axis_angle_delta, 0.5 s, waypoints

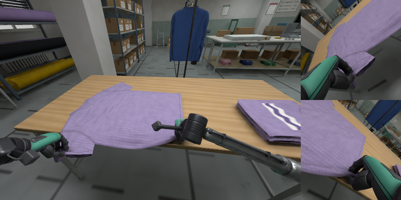R 492 -57 28, 2 0 -100, 100 -1 2, 1, tips 15 43 122, 21 58 125, 4 59 124, -13 56 122, -28 58 109. L 361 404 35, 2 0 -100, -100 1 -2, 0, tips 16 -47 121, 18 -59 125, 5 -56 125, -12 -52 122, -28 -54 109. Base. Head 8 24. Camera 178 13 452, 81 13 -57, 14 -99 -3

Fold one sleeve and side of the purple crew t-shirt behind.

right position: 0.1 -0.1 0.9; gripper: 0.0; thumb: 0.1 1.1 -0.4; index: 0.0 -0.6 -0.2; middle: 0.0 -0.2 -0.1; ring: 0.0 0.0 0.0; little: 0.0 0.1 0.0
left position: 0.7 0.0 3.2; thumb: 0.4 -2.6 -1.5; index: 0.1 2.2 -0.9; middle: 0.0 0.9 -0.4; ring: 0.0 0.0 0.0; little: 0.0 0.0 0.0
base: 0.0 0.0 0.0
head: -0.1 0.0
